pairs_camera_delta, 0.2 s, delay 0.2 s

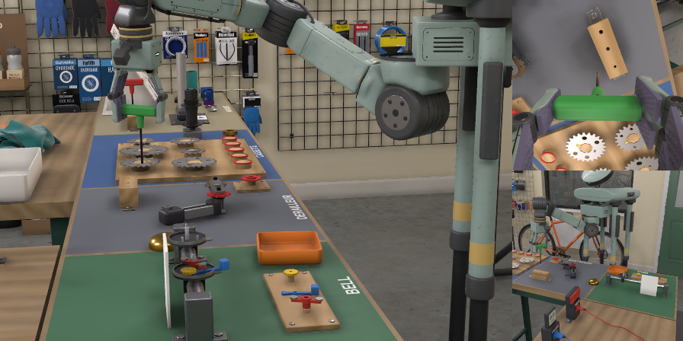R -229 -112 1684, 1 95 30, -96 -7 27, 73. Base. Camera 452, -1 -97 -23

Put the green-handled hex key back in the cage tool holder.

position x=-28 y=+12 z=+9 rotation rx=+1.8 ry=+49.4 rz=+16.7 grip=-10 | base forward=+0 left=+0 turn_left=+0.0
